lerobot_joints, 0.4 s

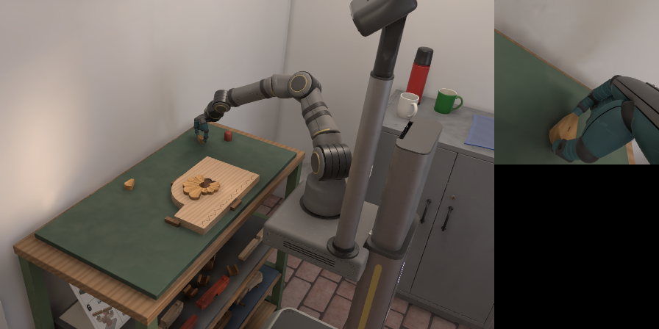R joints -133 -53 -133 82 -74 33 53, 622 -156 40, 0 0 -100, 93 -37 0, 21, tips 13 15 104, 13 61 105, 5 37 58. Torso joints 570. Base. Camera -276 1209 948, 38 -76 -53, -87 -49 7
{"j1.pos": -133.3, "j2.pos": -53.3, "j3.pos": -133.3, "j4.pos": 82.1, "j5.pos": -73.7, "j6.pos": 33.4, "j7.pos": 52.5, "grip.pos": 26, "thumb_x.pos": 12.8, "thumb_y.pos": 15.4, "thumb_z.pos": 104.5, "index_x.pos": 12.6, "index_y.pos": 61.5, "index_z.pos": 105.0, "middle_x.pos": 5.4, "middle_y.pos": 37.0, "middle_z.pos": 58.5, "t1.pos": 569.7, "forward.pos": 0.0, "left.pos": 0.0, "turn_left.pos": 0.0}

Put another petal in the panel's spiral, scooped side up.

{"j1.pos": -131.3, "j2.pos": -52.9, "j3.pos": -129.7, "j4.pos": 81.9, "j5.pos": -73.3, "j6.pos": 36.1, "j7.pos": 50.7, "grip.pos": 9, "thumb_x.pos": 12.8, "thumb_y.pos": 19.4, "thumb_z.pos": 104.5, "index_x.pos": 12.6, "index_y.pos": 57.5, "index_z.pos": 105.0, "middle_x.pos": 5.4, "middle_y.pos": 37.0, "middle_z.pos": 55.5, "t1.pos": 569.6, "forward.pos": 0.0, "left.pos": -0.1, "turn_left.pos": 0.0}
